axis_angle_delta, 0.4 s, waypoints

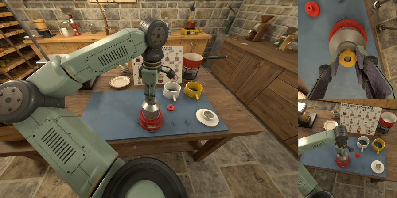R 568 -46 216, 0 0 -100, -93 36 0, 29. Base. Head -5 45. Camera 237 -7 529, 70 -6 -71, -9 -100 0

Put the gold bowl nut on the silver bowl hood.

position: -0.1 0.0 0.0; rotation: 0.00 0.00 -1.00 49.2; gripper: 0.0
